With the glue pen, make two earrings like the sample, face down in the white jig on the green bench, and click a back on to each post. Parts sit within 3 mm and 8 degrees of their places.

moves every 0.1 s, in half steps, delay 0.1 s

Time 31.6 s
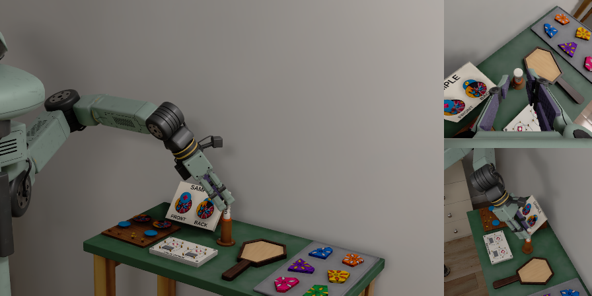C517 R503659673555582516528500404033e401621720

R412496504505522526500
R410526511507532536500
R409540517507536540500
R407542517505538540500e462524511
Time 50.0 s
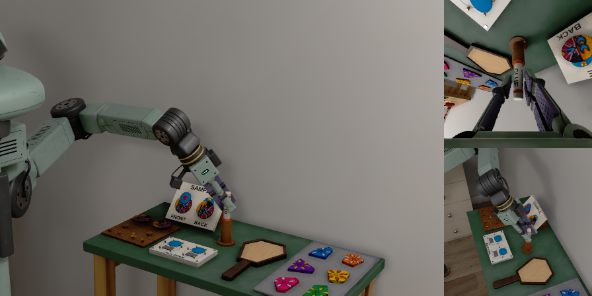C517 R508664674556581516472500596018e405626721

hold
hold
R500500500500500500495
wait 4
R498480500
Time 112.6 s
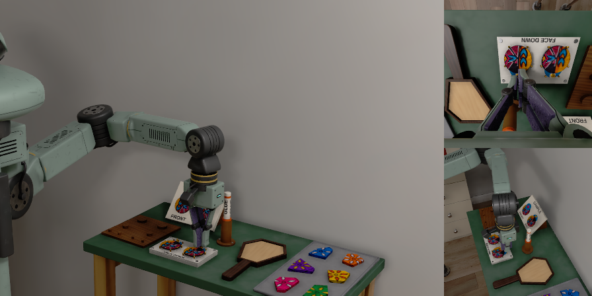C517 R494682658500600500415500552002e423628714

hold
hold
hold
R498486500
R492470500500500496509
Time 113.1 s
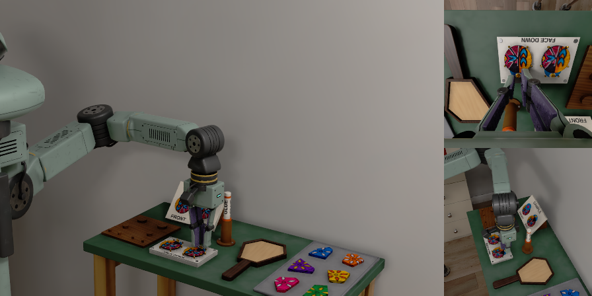C517 R494682658500600500415500552012e423628714

R474462495502500486500
R456460491505500476518
R446460490505500472500
R442460490505500470517
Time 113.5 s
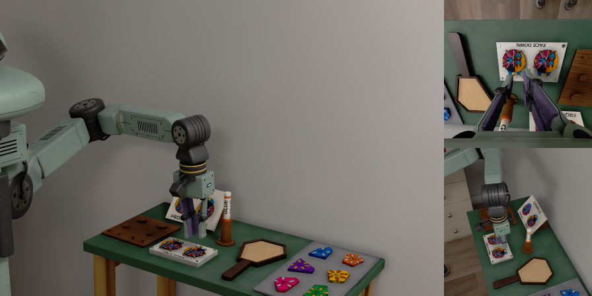C517 R487673657513599502415510552027e412623718

R440462490505500470500
R440460490507500468513e429496520
R444462490505500470500e434500516
R450468491505500474508
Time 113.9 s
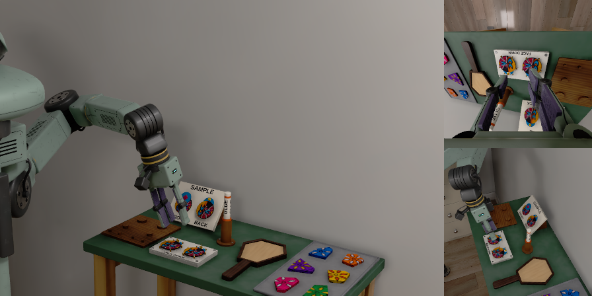C517 R476666655533594507419525553043e400621721

R464476493503500482500
R476484495502500488500
R490494498
hold
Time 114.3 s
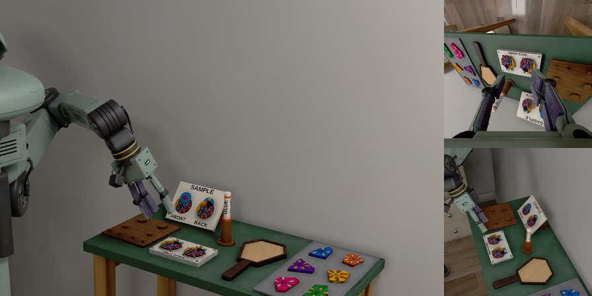C517 R467660653547588510424536554051e390621722

hold
hold
hold
hold
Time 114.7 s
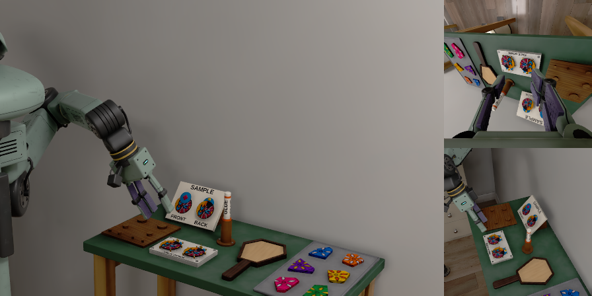C517 R467660653547587510424535554051e390621722

hold
hold
hold
hold
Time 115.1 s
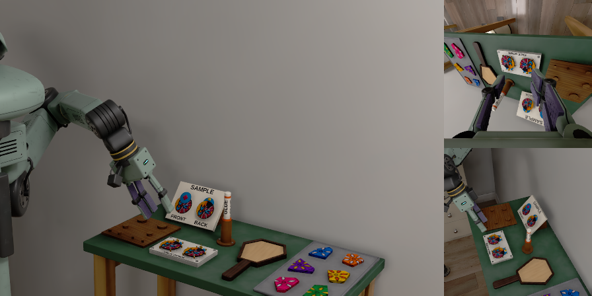C517 R467660653547588510424535554051e390621722

hold
hold
hold
hold
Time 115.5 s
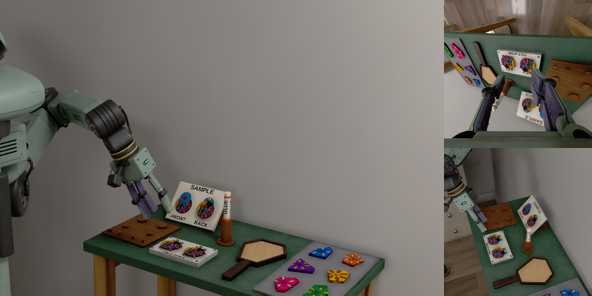C517 R467660653547588510424535554051e390621722

done
